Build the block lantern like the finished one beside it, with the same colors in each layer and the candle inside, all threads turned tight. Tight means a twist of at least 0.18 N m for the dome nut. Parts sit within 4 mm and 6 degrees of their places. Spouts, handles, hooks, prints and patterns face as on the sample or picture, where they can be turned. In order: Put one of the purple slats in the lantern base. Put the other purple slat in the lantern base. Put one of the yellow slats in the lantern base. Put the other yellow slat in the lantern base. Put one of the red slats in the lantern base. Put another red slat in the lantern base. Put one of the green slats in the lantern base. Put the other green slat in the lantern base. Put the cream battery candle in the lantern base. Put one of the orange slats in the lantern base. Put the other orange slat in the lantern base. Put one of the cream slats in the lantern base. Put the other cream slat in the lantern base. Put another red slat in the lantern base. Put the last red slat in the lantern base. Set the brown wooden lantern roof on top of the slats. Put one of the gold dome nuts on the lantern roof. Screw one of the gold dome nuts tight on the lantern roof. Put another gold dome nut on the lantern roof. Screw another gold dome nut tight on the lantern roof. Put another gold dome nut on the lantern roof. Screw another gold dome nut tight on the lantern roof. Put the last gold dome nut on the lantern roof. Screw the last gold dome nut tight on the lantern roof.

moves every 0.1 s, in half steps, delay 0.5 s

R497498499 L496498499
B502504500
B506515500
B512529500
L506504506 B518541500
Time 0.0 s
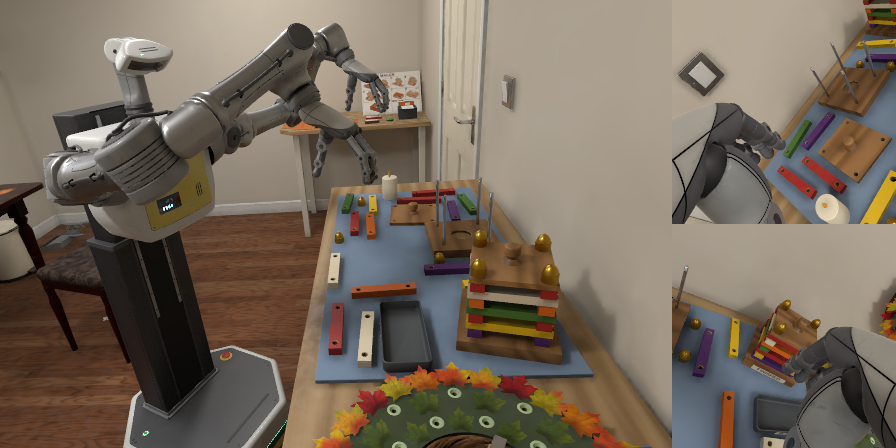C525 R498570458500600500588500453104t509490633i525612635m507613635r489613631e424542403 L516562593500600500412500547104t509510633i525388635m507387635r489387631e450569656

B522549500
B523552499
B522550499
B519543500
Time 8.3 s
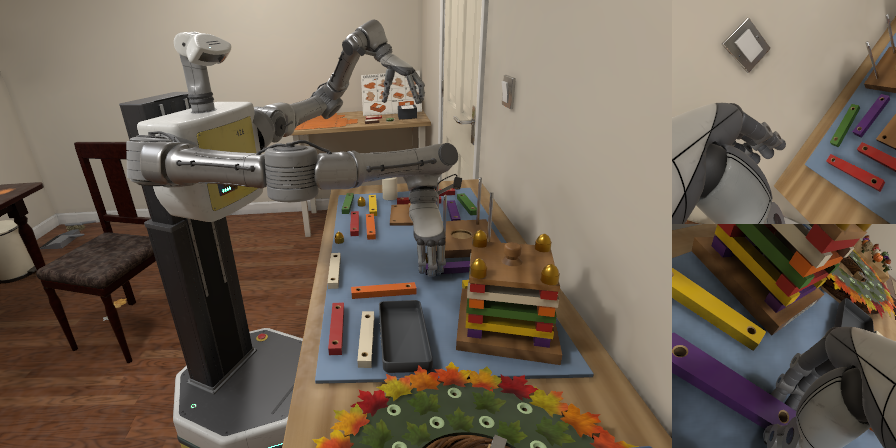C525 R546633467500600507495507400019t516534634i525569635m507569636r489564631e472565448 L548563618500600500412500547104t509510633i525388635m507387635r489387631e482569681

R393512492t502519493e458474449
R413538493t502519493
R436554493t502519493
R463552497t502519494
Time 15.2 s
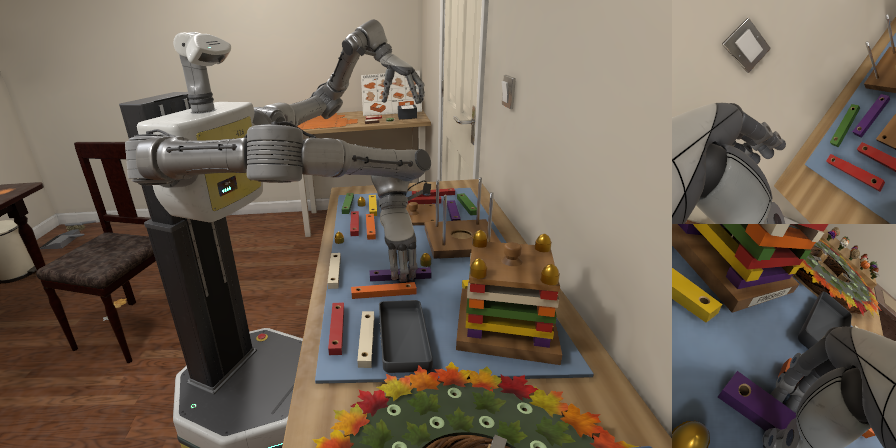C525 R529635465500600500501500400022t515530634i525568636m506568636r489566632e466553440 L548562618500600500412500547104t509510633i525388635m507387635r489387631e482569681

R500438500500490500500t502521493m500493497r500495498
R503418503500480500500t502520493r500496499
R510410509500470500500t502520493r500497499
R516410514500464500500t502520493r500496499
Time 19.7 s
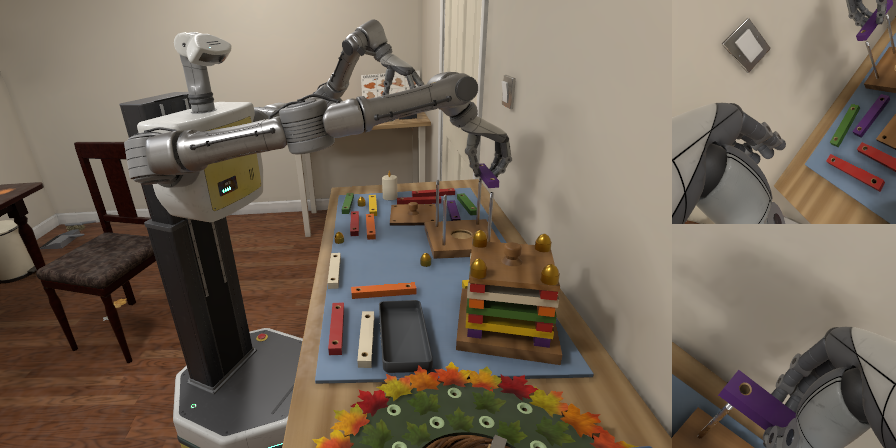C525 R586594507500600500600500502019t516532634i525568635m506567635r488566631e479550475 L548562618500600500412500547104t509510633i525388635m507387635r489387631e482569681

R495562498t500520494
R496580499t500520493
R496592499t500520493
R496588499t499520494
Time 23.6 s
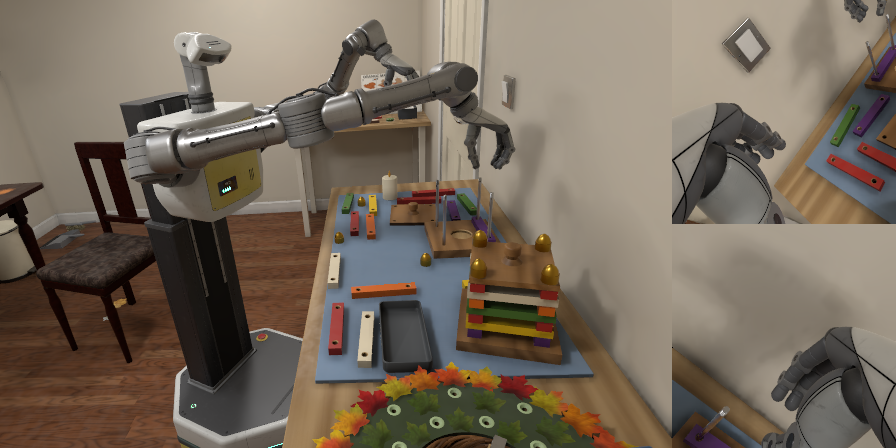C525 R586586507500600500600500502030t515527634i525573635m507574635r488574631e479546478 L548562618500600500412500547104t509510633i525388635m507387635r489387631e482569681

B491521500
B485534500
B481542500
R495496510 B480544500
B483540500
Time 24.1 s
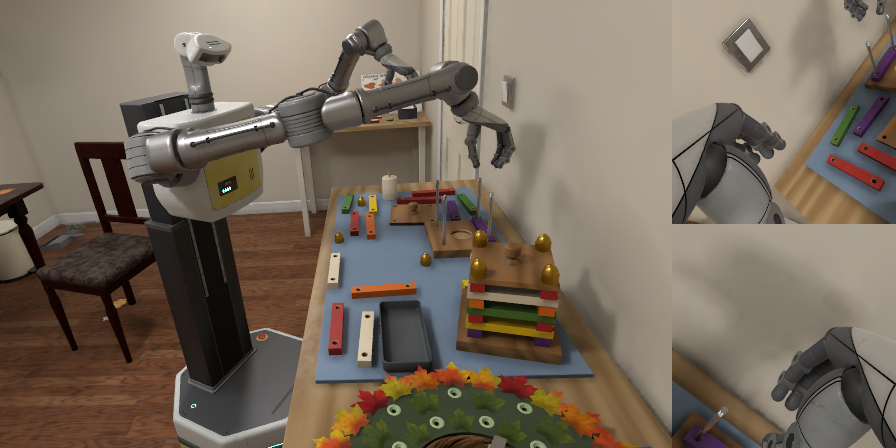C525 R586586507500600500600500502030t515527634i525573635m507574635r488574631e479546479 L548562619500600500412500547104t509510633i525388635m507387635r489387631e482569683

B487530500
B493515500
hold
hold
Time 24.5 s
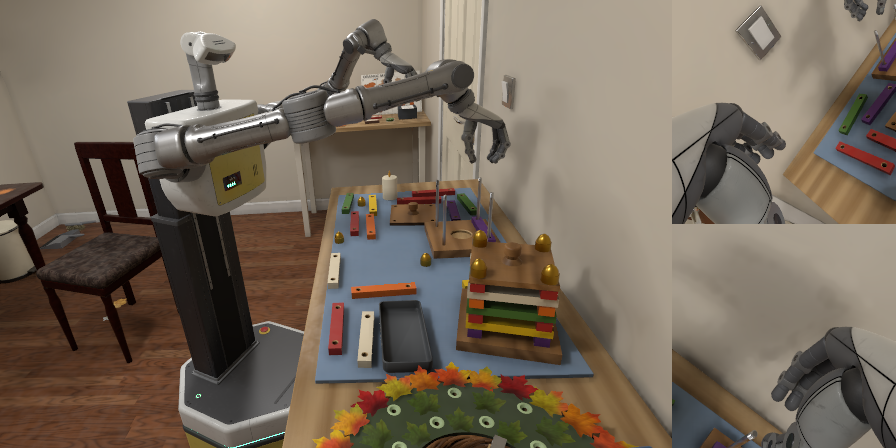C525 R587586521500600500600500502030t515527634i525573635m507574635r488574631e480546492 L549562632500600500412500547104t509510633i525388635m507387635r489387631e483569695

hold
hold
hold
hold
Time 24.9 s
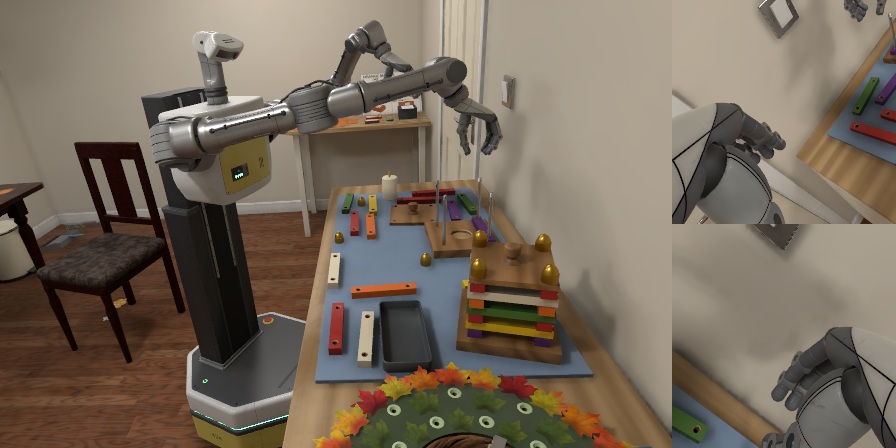C525 R588586536499600499600501502030t515527634i525573635m507574635r488574631e481546506 L550563648499600499412500547104t509510633i525388635m507387635r489387631e484568710

hold
hold
hold
R494500502
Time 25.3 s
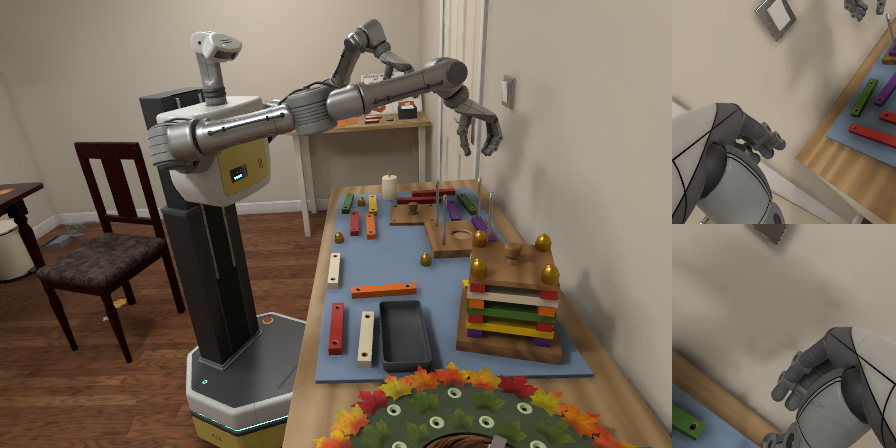C525 R588586534500600500600500502030t515527634i525573635m507574635r488574631e481546506 L550562646500600500412500547104t509510633i525388635m507387635r489387631e484569709

R490504508
R485514516499502498500
R478534523499504498500
R476556532500506500500
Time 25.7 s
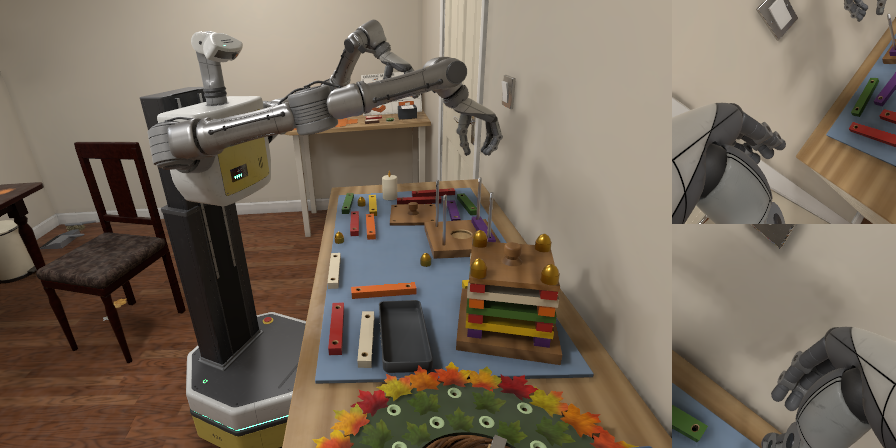C525 R588586535500600500600500502030t515527634i525573635m507574635r488574631e481546506 L550562646500600500412500547104t509510633i525388635m507387635r489387631e484569709

R474572539500508500500
R473582542502510499500
R472588540502512499500
R475590537501512502500
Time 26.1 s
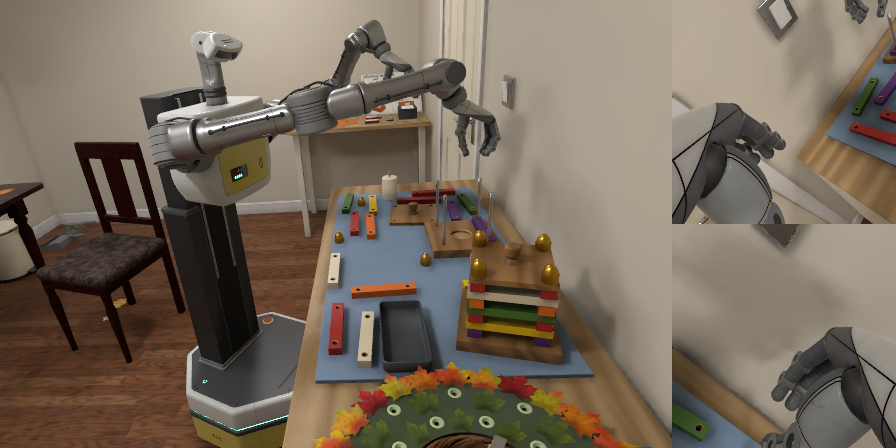C525 R586588537500600500600500501030t515527634i525573635m507574635r488574631e481547502 L550562647500600500412500547104t509510633i525388635m507387635r489387631e484569709

R479582529501508502500
R483572523500506500500
R490554512
R493536505500502500500
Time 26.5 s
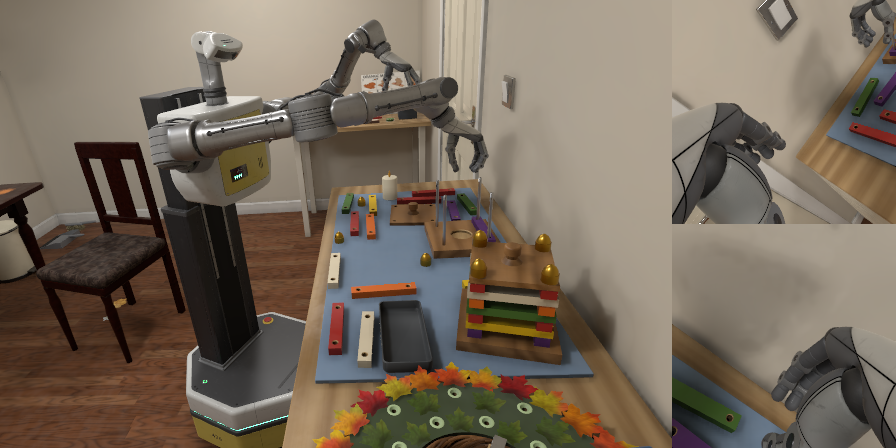C525 R582603545501600500600499496030t515527634i525573635m507574635r488574631e481550501 L550562646500600500412500547104t509510633i525388635m507387635r489387631e484569709

R494516500500502500500
R496502499
hold
hold
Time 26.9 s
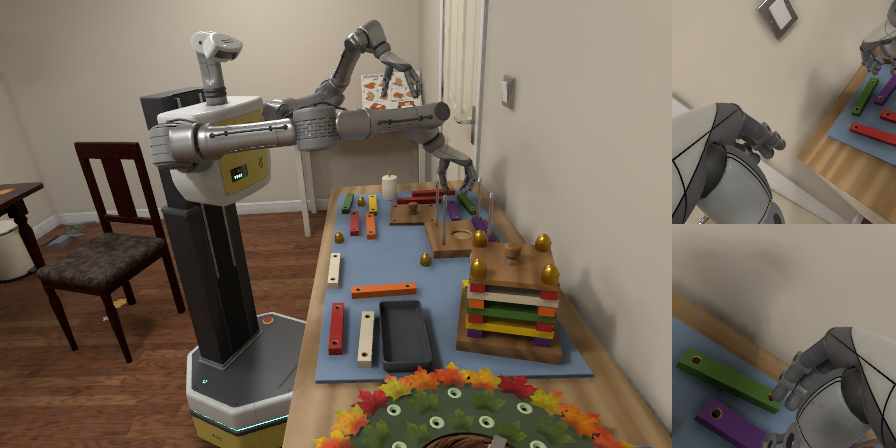C525 R578621551500600500599500489030t515527634i525573635m507574635r488574631e482557503 L550563646500600500412500547104t509510633i525388635m507387635r489387631e484569709

hold
hold
R497496499
hold
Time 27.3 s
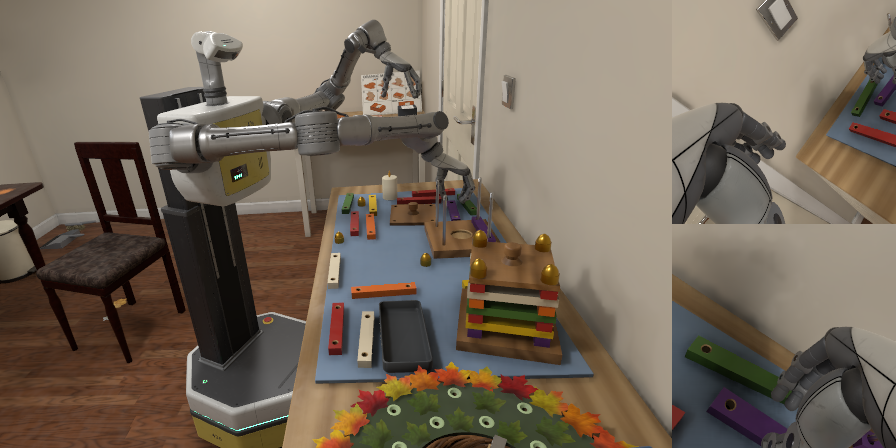C525 R578626552500600500599500488030t515527634i525573635m507574635r488574631e482559504 L550562646500600500412500547104t509510633i525388635m507387635r489387631e484569709

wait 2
R496508499500498500500
R496518499500496500500
R496524499
R497526499
R497524499
R496520499t500502500i500499500m500498500r500498500
R496510499t501505500i500496500m500495500r500495500
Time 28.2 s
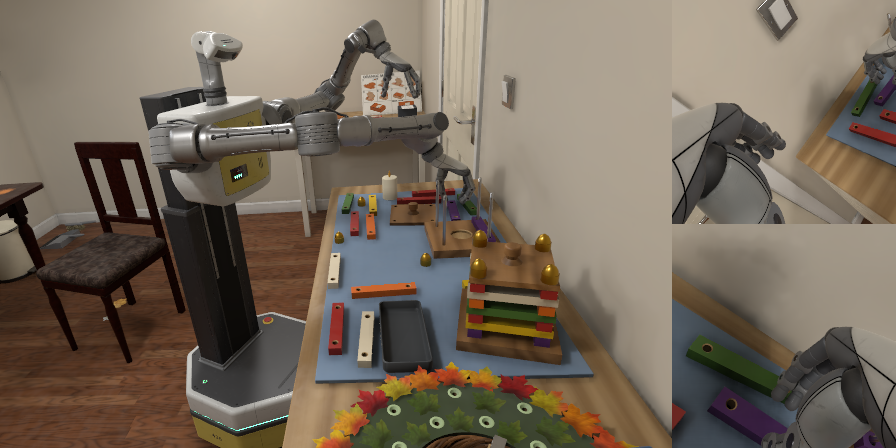C525 R578627552500600500599500489030t515527634i525573635m507574635r488574631e482560504 L550562646500600500412500547104t509510633i525388635m507387635r489387631e484569709

R497502499t501505500i500496500m500495500r500495500
Rt501504500i500495500m500495500r500495500
Rt500499500i500495500m500497500r500495500
Rt500503499i500499499m500499499r500495500
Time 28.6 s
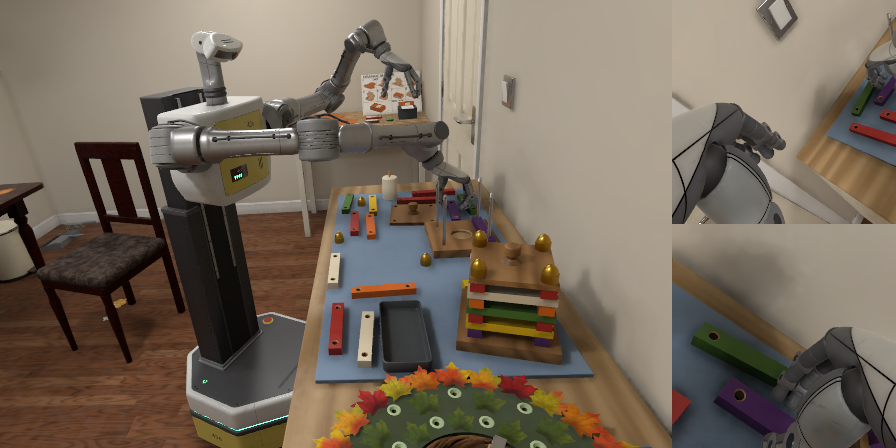C525 R578634552500600500599500489029t515528634i525573635m507573635r488574631e482564505 L550562646500600500412500547104t509510633i525388635m507387635r489387631e484569709

Rt501512497i499496499m500497499
Rt502521494i499493497m500496498r500497499
Rt502522493i499490497m500495498r500496499
R497494499t502522493i499489496m500494497
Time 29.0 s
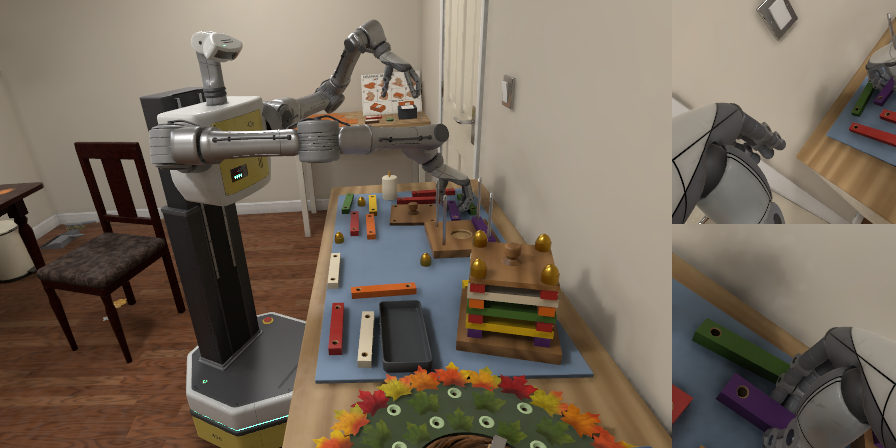C525 R578634552500600500599500489022t515530634i525568636m507568636r488567632e482564505 L550562646500600500412500547104t509510633i525388635m507387635r489387631e484569709

R497484499t502521494r501495498
R497470499t502521494m499494498
R495448498t502521493
R493430492500498500500t502521493r500496499
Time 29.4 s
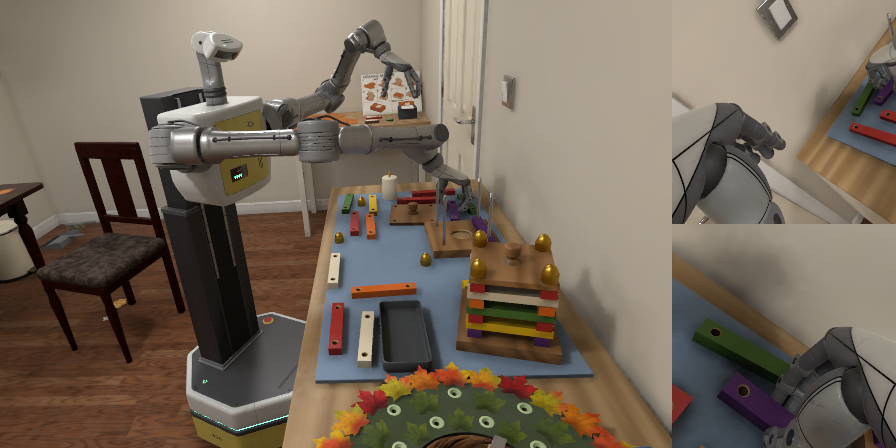C525 R578634552500600500599500489019t516532634i525568635m507568635r488566632e482564505 L550562646500600500412500547104t509510633i525388635m507387635r489387631e484569709

R489416481t502521493
R483408472500496500500t502521493
R479408461t502521493
R475412449500496500500t502521493
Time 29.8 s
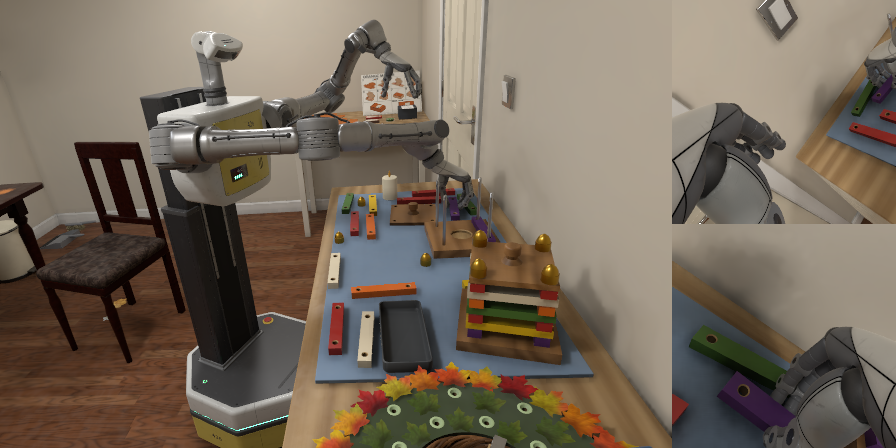C525 R578630552500600500599500489019t516532634i525568635m506567635r489566632e482563505 L550562646500600500412500547104t509510633i525388635m507387635r489387631e484569709

R470420441t502521493
R467428433501496502500t502521493
R465438426501496502500t502521493r500495498
R463446422t502521493i499490497
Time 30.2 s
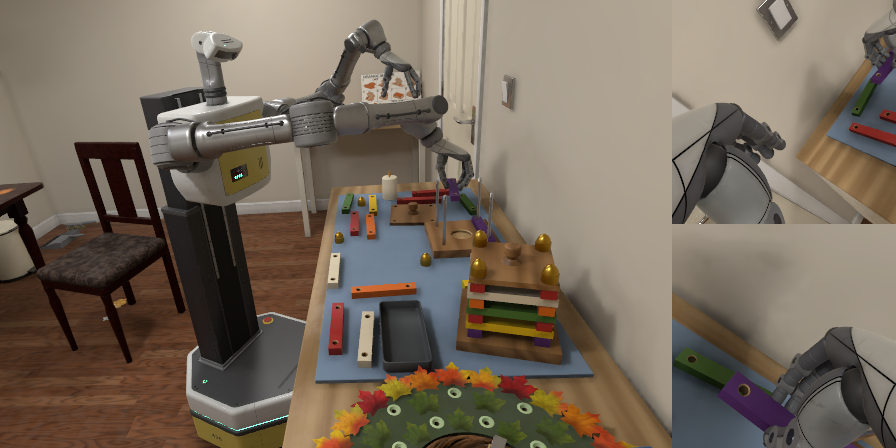C525 R576612548500600500600500491019t516533634i525568635m506567635r489566632e481553499 L550562646500600500412500547104t509510633i525388635m507387635r489387631e484569709

R461454416500496500500t502521493
R460462414t501521493r500496499
R462476420501498502500t501521493i499489497
R467488431501498502500t501521493
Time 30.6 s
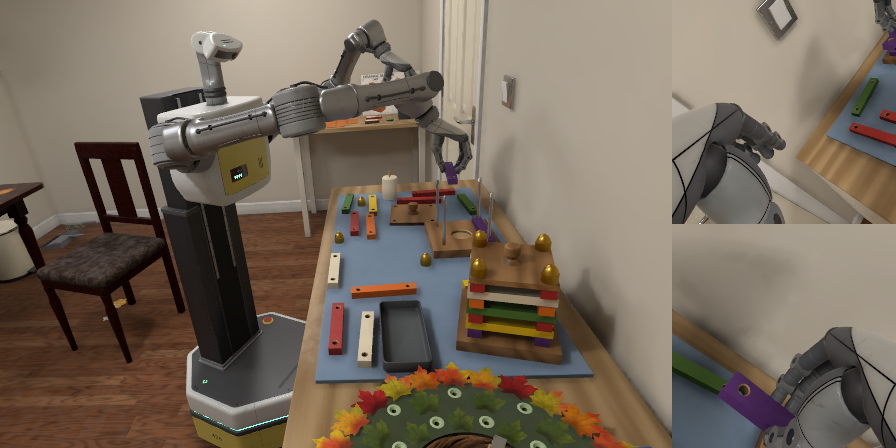C525 R569595533500600500600500495019t516532634i525568635m506567635r489566632e473541481 L550562646500600500412500547104t509510633i525388635m507387635r489387631e484569709

R476502451t501521493r500495498
R485510471t501521493
R493510488t501521493
Rt501521493r500496498
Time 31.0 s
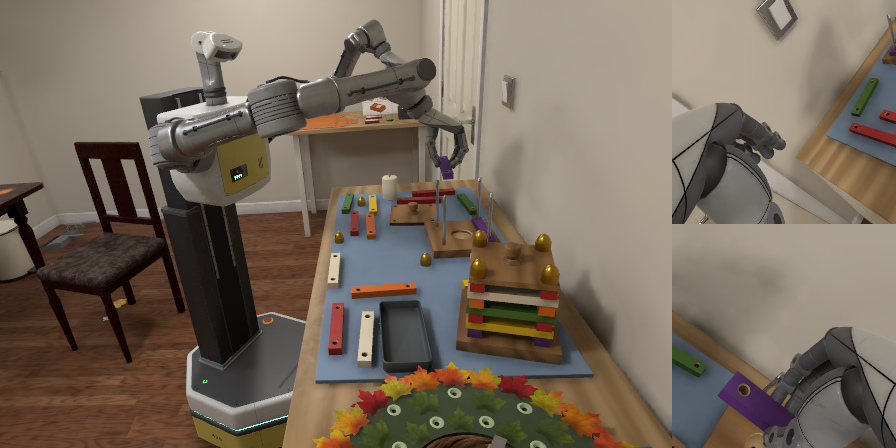C525 R561587515501600500600499497019t516533634i525568635m506567635r488566632e463538466 L550562646500600500412500547104t509510633i525388635m507387635r489387631e484569709

Rt501521493
Rt501521493
R496498499500498500500t501521493r501497499
R496506499500494500500t501521493
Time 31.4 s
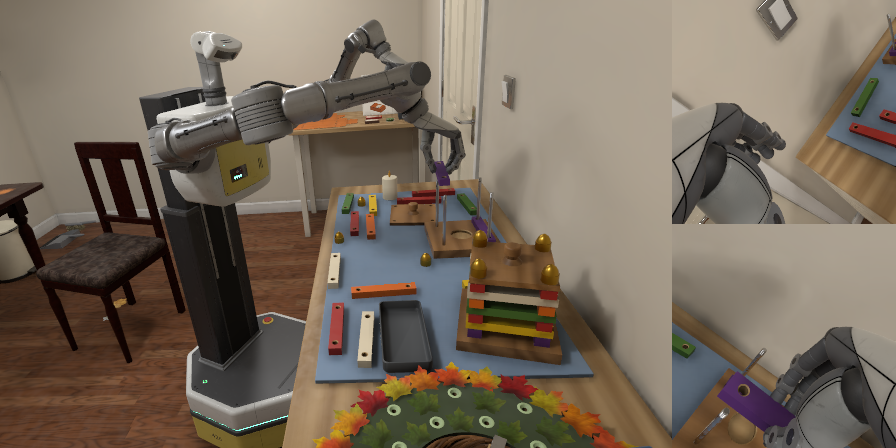C525 R558588508500600500600500497019t516533634i525568635m506567635r488566632e460539461 L550562646500600500412500547104t509510633i525388635m507387635r489387631e484569709

R495516498500492500500t501521493
R497524497500492500500t501521493
R497528499t501521493
R496524499t501521493
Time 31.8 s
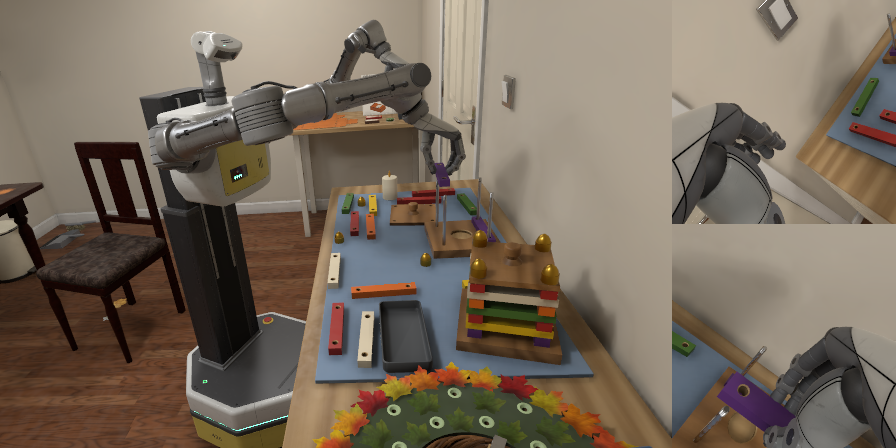C525 R558588508500600500600500497019t516533634i525568635m506567635r488566631e460539460 L550562646500600500412500547104t509510633i525388635m507387635r489387631e484569709

R496520499t501521493
R497522499t501521493
R497532499t501521493
R497554499t501521493
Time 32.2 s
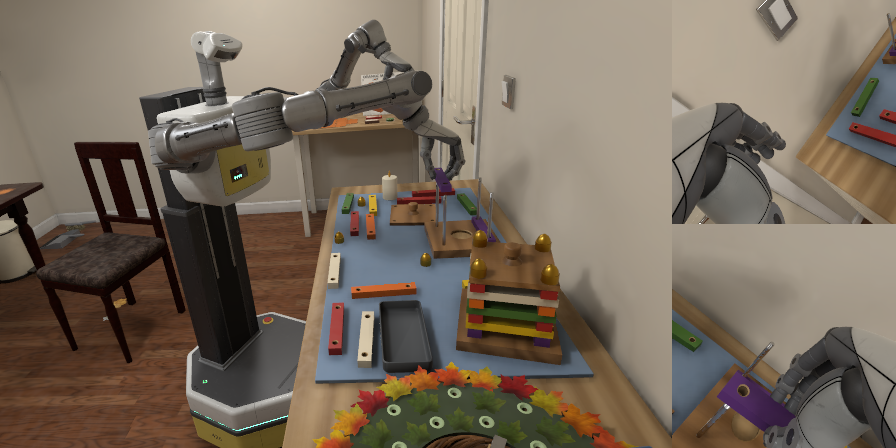C525 R558593508500600500600500503019t516533634i525568635m506567635r489566631e459542459 L550562646500600500412500547104t509510633i525388635m507387635r489387631e484569709

R497574499t501521493
R496588501t501521493m501495498
R496592501t501521493
R496580499t501521493m500495498
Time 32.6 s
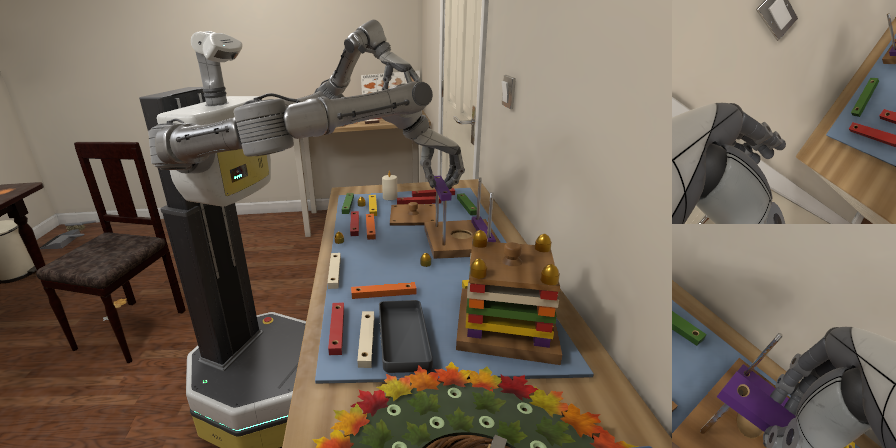C525 R558599508500600500600500503019t516533634i525568635m506567635r489566631e460545458 L550562646500600500412500547104t509510633i525388635m507387635r489387631e484569709

R497564499t501521493
R497544499t501521493
R496526499t500516495i499492497m500496498r500497499
Rt500505499i500497500m500499500r500499500
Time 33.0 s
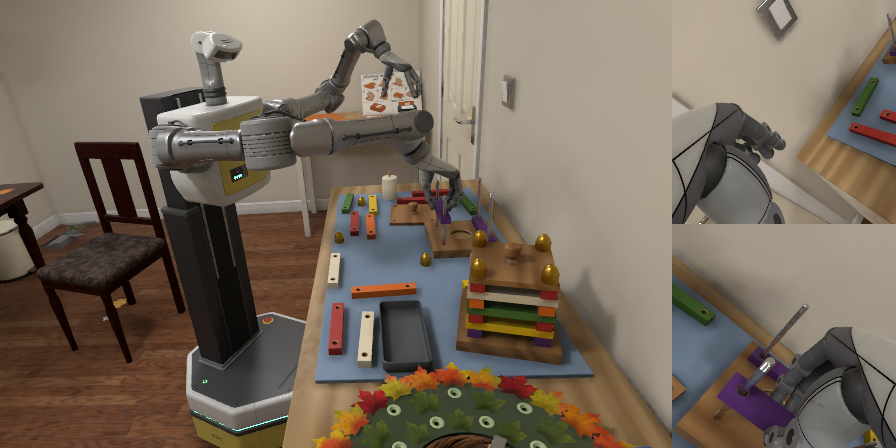C525 R558618508500600500600500503019t516533634i525568635m507567635r489566631e461554458 L550562646500600500412500547104t509510633i525388635m507387635r489387631e484569709

R497500499t500499500i500501500m500501500r500501500
R497498499
Ri500501500m500501500r500501500
Rt500499500i500501500m500501500r500501500
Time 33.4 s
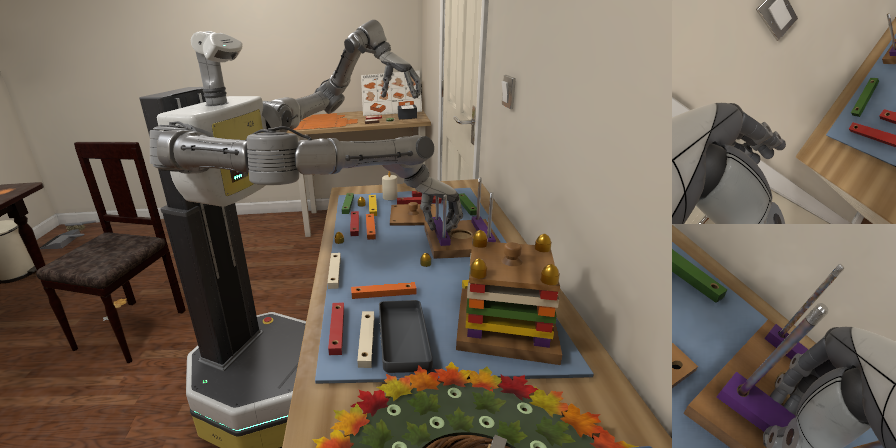C525 R558628508500600500600500503019t516533634i525568635m507568635r489566631e462560458 L550562646500600500412500547104t509510633i525388635m507387635r489387631e484569709

Rt500497500i500503500m500503500r500503500
Rt499496500i500504500m500504500r500504500
Rt500498500i500502500r500504500
Ri500501500r500504500
hold
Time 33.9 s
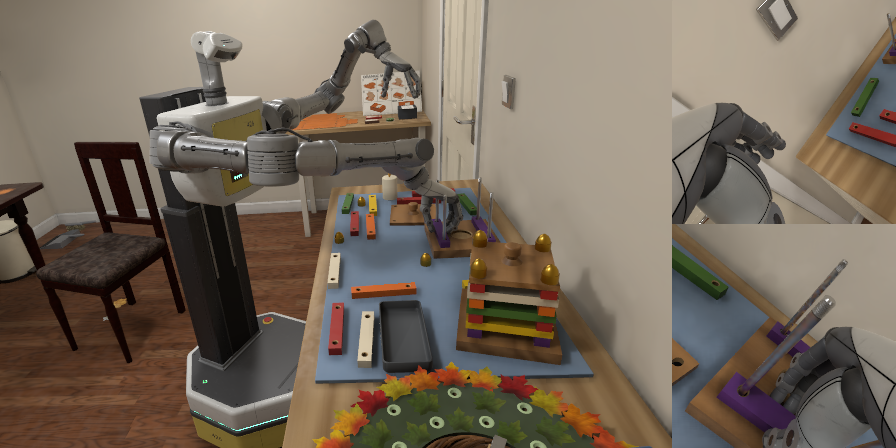C525 R558629508500600500600500503023t515531634i525570636m507569635r489568632e462560458 L550562646500600500412500547104t509510633i525388635m507387635r489387631e484569709

hold
R497484499 L491496488t500497501i500503501m500503500r500504500
R497466499 L486498473499504498500t501493501i500507501m500507500r500507500
R496442499 L480504463499514498500t501491500i500510500m500510500r500509500
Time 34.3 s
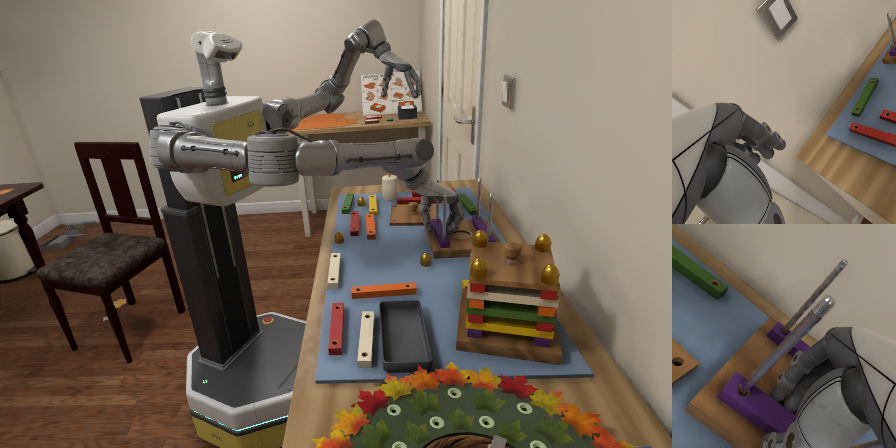C525 R558629508500600500600500503030t515527634i525573636m507573636r489573632e462560458 L550562646500600500412500547104t509510633i525388635m507387635r489387631e484569709

R496422499 L477514455500526500500t502490500i500510499m500511500r500510500
R498406501 L476522451500534500500t502491499i500509499m500510500r500510500
R497396499 L476526451500536500500t502491500i500509500m500510500r500511500
R488396491 L477526453500538500500t502490500i500510500m500510500r500510500
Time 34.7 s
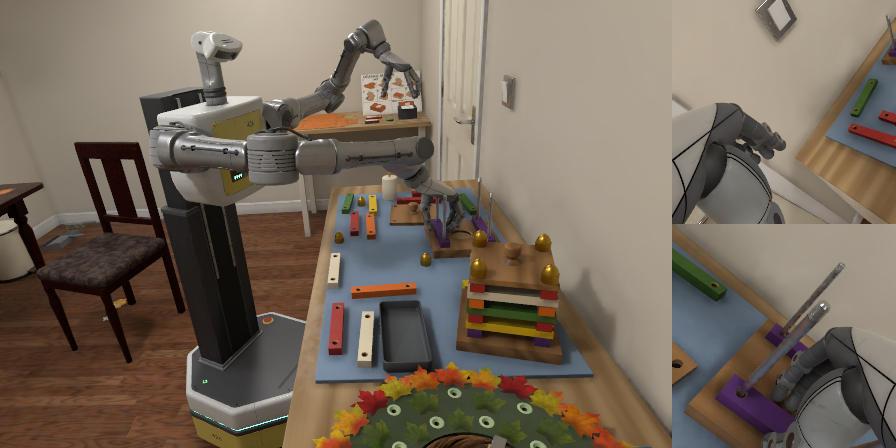C525 R558626508500600500600500503030t515527634i525573636m507573636r489575632e462559458 L549562644500600500412500548099t509506634i525392636m506391635r489391631e484568709

R474406482 L477524455498538501500t502490500i500510500m500511500r500510500
R451428465 L480524456498538501500t502489500i500510500m500511500r500510500
R430450447 L481524458500540500500t502490500i500510500m500511500r500511500
R417466436 L479522461500538500500t501491500i500510500m500507500r500510500
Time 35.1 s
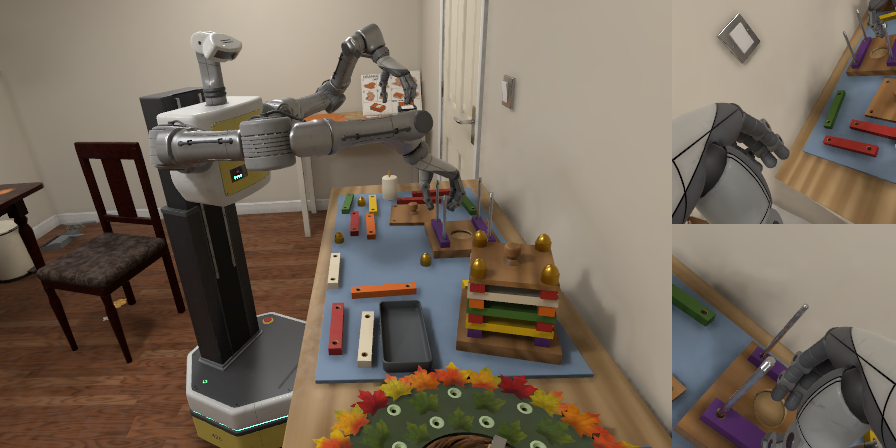C525 R558610508500600500600500503030t515527634i525573636m507573636r489575632e461552458 L545566635500600500423500564076t511495634i525404635m506403635r489402631e485569709

R416474433500502500500 L480522463498538501500t501493500i500505500m500505500r500505500
R416478433501508502500 L483524464498538501500t500498500i500504500m500504500r500503500
R415480435501516502500 L483524466498538501500t500498500
R415482435501522502500 L483522466500538500500m500501500
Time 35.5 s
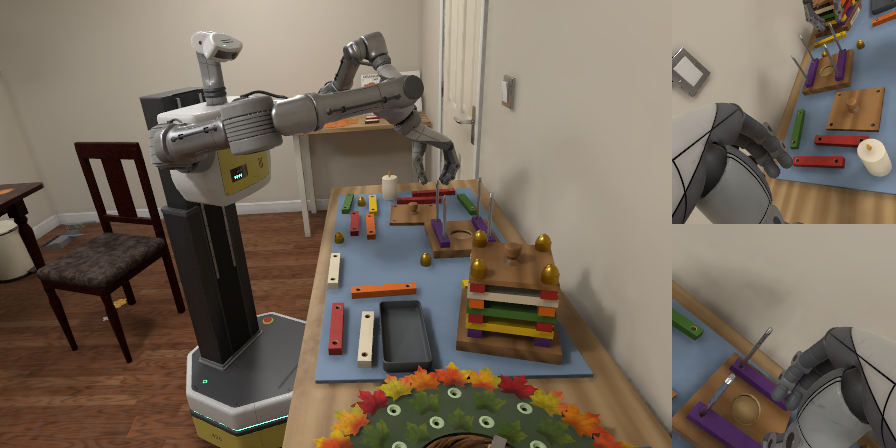C525 R549591501500600500600500503030t515527634i525574636m507573636r489575632e451541450 L541573625500600501447499585046t514480634i525418635m506419635r489418631e488570707

R415482435501526502500 L483522466500538500500t500492499i500505499m500502499
R414482433501528502500 L483522466500536500500t500499500i500500501m501500500
R413484431501530502500 L484522468498536501500i500499500m500499500
R414486433499532503500 L482522468497538499500m500499500
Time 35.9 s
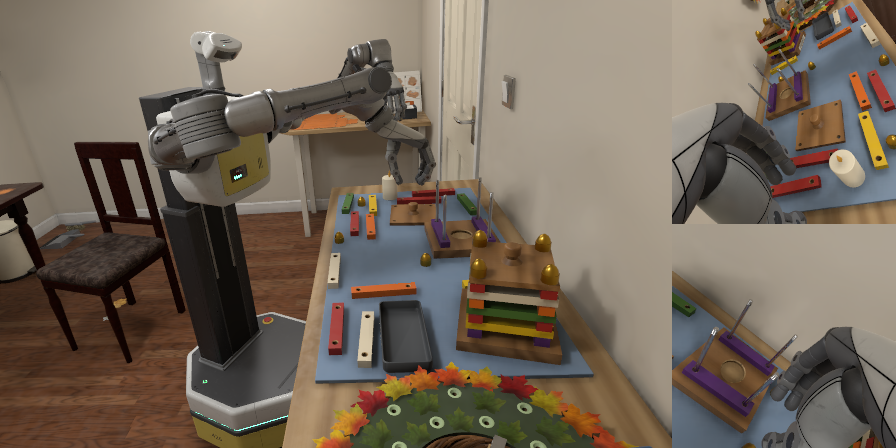C525 R533586488501600500600499498030t515527634i525574636m507573636r489575632e438538441 L538578618500600500470500596034t514475634i525425635m506425635r489424631e490570706

R414486433499532503500e416482486 L484524468499538498500
R414486433501530502500 L485524469500538500500
R414486433501530502500 L484522468500538500500
R414488433501530502500 L484522468500538500500
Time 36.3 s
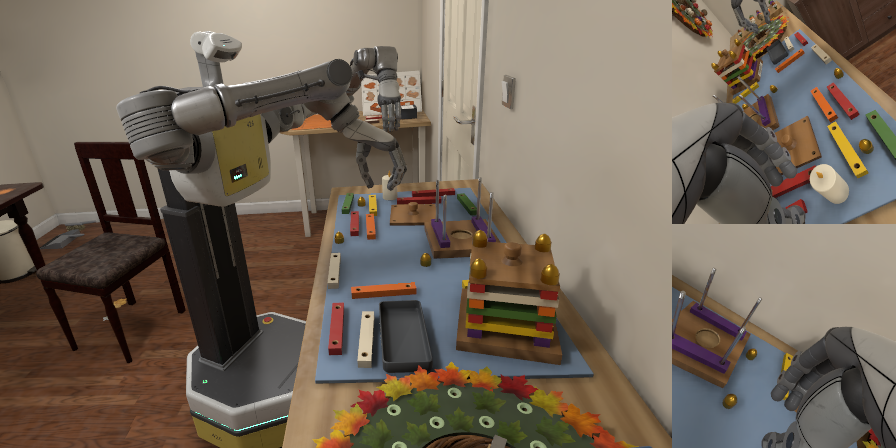C525 R513582473501600500597499476030t515527634i525574636m507573636r489575632e414534431 L534584609500600500502500600030t515472634i525426636m507425635r489424631e496568702

R417488434501528502500 L485524469500538500500
R422490439499522503500 L485524469500536500500
R430492447498518501500 L485524469500538500500
R448494462500512500500 L485524469500538500500
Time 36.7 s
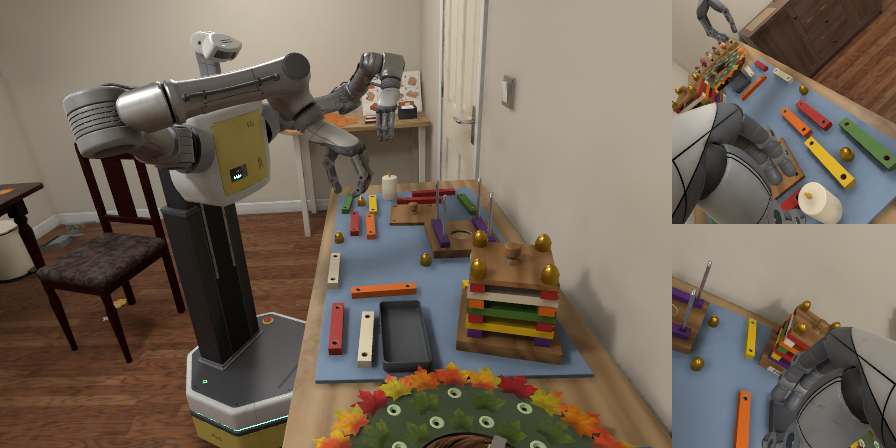C525 R497579460501600500590499457030t515527634i525574636m507573636r489575632e399531429 L532589603500600500527500596032t515473634i525426635m507425635r489424631e502570698

R465496474 L485526469500538500500
R484496486 L487528469500536500500
L487528469500536500500
R499498503 L485528469500538500500
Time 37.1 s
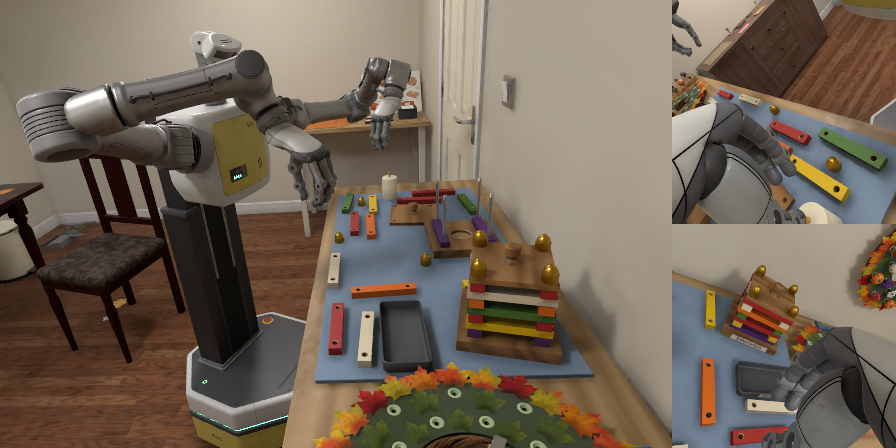C525 R479577446501600500580499440030t515527634i525574636m507573636r489575632e376531429 L528595595500600500556500583032t515473634i525426635m507425635r489424631e513579686

L484528468500538500500e527512452
L484530468500538500500e525496459
L484532468500538500500e525494457
L482534468498538501500e522500456
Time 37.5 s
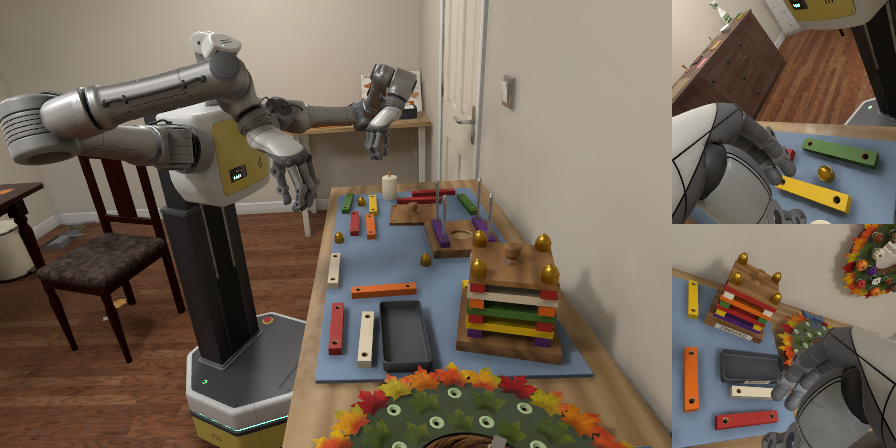C525 R475576442500600500579500439030t515527634i525574636m507573636r489575632e371532430 L525601588500600500577500564032t515473634i525426635m507425635r489424631e520586675

L484536468498536501500e522498454
L484540468500536500500e521498452
L485542469499538498500e520498450
L485544471499536498500e517500453
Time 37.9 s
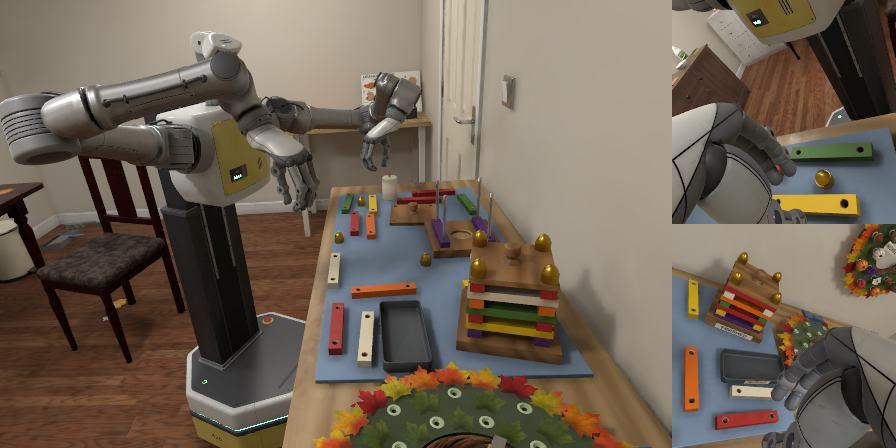C525 R474576442500600500579500439030t515527634i525574636m507573636r489575632e371532430 L523607582500600501591500542032t515473634i525426635m507425635r489424631e524587667

L487544477500530500500e514496463
L493538486500520500500e509496473
L495530493497510499500e503502486
L496516499
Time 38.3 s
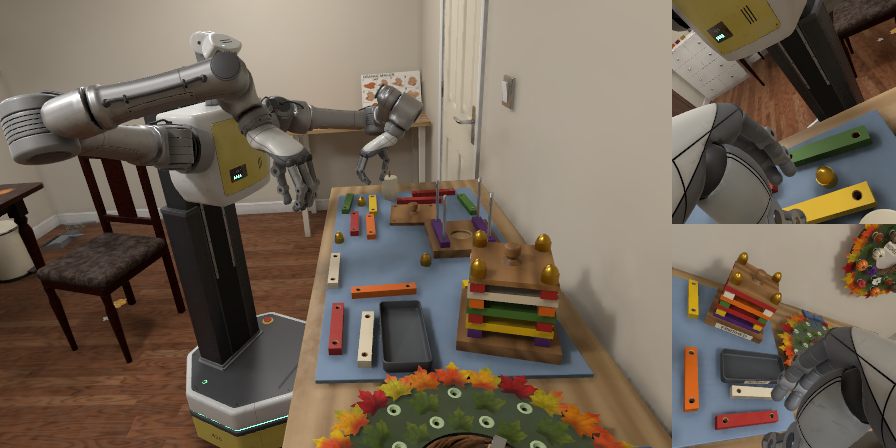C525 R475576442500600500579500439030t515527634i525574636m507573636r489575632e371532430 L520616575500600501599500515032t515473634i525426635m507425635r489424631e529587657

hold
L499498503500500500500
hold
hold
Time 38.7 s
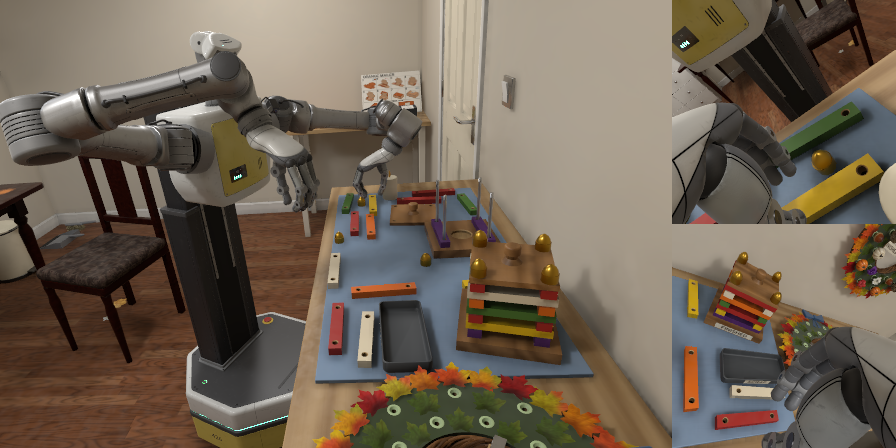C525 R475577442500600500579500439030t515527634i525574636m507573636r489575632e371532430 L518626570500600500600500495032t515473634i525426635m507425635r489424631e532586649

hold
R499498504
hold
L499498503
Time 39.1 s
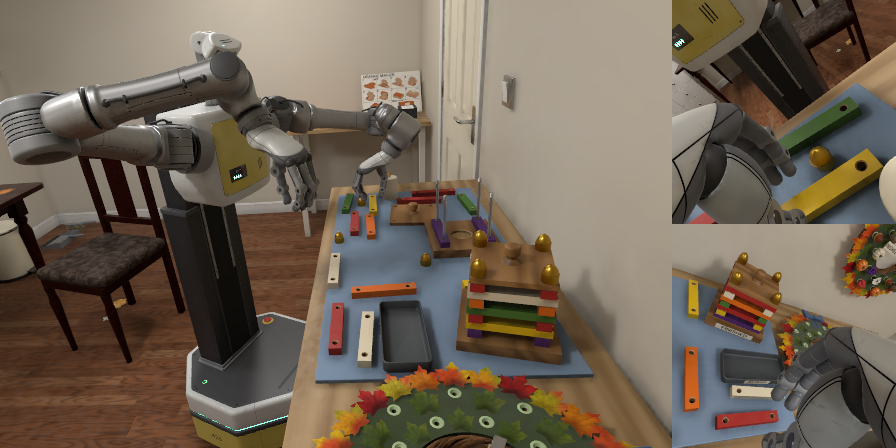C525 R474576442500600500579500439030t515527634i525574636m507573636r489575632e371532430 L517626570500600500600500495032t515473634i525426635m507425635r489424631e532586649

R499498503
hold
hold
L500492506t500499500r500501500
L500488513t500494499i500502500m500501500
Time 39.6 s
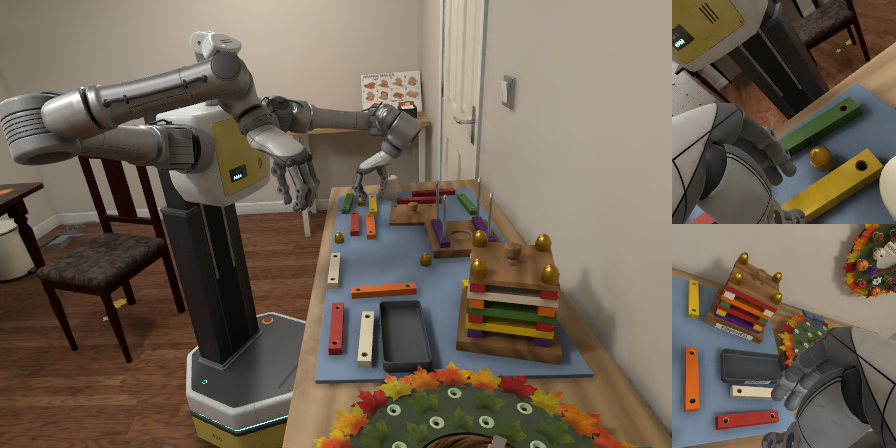C525 R475577442500600500579500439030t515527634i525574636m507573636r489575632e371532430 L517626570500600500600500495032t515473634i525426635m507425635r489424631e532586649

R499498503 L504492524t500499500i500499500m500499500
L507502531t500501500i500499500m500501500
L508506529
L506506521
L502502512
hold
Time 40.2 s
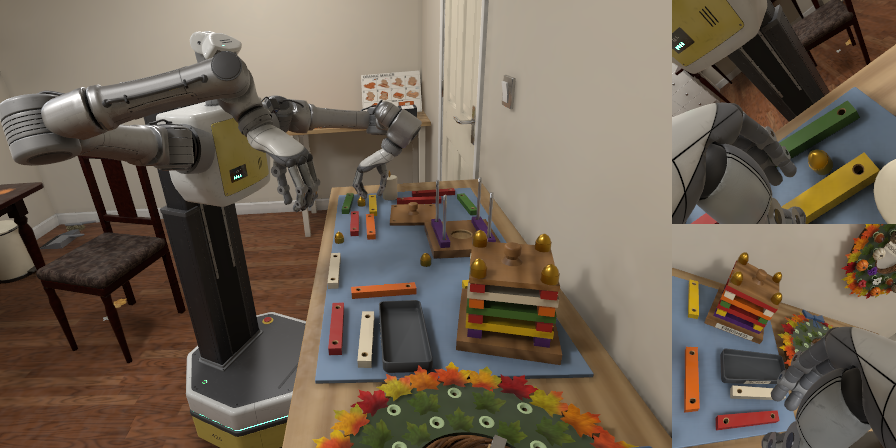C525 R475577442500600500579500439030t515527634i525574636m507573636r489575632e371532430 L518625572500600500600500495028t515470633i525427635m507425635r489425631e531585652

hold
L500510500
L501522502500502500500
L501522502
